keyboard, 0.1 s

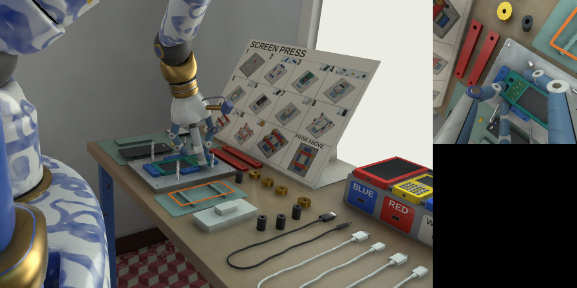R -14 324 816, 26 95 17, -78 31 -54, 49, tips 0 -6 145, 40 22 148, -40 22 148. Base. Camera 359, 2 35 94, 100 -6 0

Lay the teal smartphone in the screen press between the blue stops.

> r4 x1
